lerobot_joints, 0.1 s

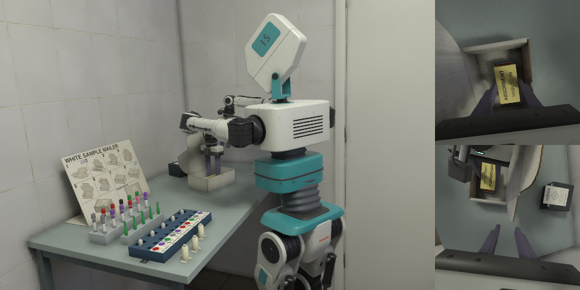R joints 96 10 -86 38 93 -89 -72, 658 -123 184, 11 13 -99, 98 15 13, 42. L joints 95 9 -109 65 102 -76 -25, 546 44 55, 0 0 -100, -98 -19 1, 57. Torso joints 390. Base. Camera -904 989 559, 81 -55 -19, -57 -82 -6
{"right_j1.pos": 96.1, "right_j2.pos": 10.3, "right_j3.pos": -86.1, "right_j4.pos": 37.7, "right_j5.pos": 93.5, "right_j6.pos": -88.6, "right_j7.pos": -71.7, "right_grip.pos": 32, "left_j1.pos": 94.6, "left_j2.pos": 8.7, "left_j3.pos": -108.6, "left_j4.pos": 64.8, "left_j5.pos": 102.3, "left_j6.pos": -75.9, "left_j7.pos": -25.2, "left_grip.pos": 45, "t1.pos": 389.9, "forward.pos": 0.0, "left.pos": 0.0, "turn_left.pos": 0.0}

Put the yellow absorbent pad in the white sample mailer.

{"right_j1.pos": 96.1, "right_j2.pos": 9.6, "right_j3.pos": -86.0, "right_j4.pos": 36.5, "right_j5.pos": 93.2, "right_j6.pos": -88.4, "right_j7.pos": -74.2, "right_grip.pos": 32, "left_j1.pos": 94.2, "left_j2.pos": 8.9, "left_j3.pos": -108.9, "left_j4.pos": 65.5, "left_j5.pos": 101.5, "left_j6.pos": -75.1, "left_j7.pos": -24.6, "left_grip.pos": 56, "t1.pos": 389.8, "forward.pos": 0.0, "left.pos": -0.1, "turn_left.pos": 0.0}
